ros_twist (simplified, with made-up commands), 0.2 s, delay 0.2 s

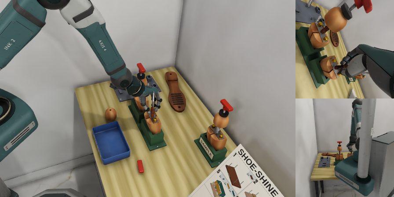R 467 -346 938, -9 -28 -96, 95 -33 0, 12, tips 16 32 124, 21 59 125, 4 59 125. Base. Camera -188 -633 1687, 65 31 -69, 46 -89 4

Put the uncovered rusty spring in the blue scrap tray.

twist: {linear: {x: 0.001, y: -0.001, z: 0.035}, angular: {x: 0.00, y: 0.00, z: 0.00}}
gripper: {position: 0.002}
thumb: {thumb_x: 0.001, thumb_y: 0.031, thumb_z: -0.011}
index: {index_x: 0.000, index_y: -0.016, index_z: -0.007}
middle: {middle_x: 0.000, middle_y: -0.007, middle_z: -0.004}
cmd_vel: {linear: {x: 0.000, y: 0.000}, angular: {z: 0.00}}
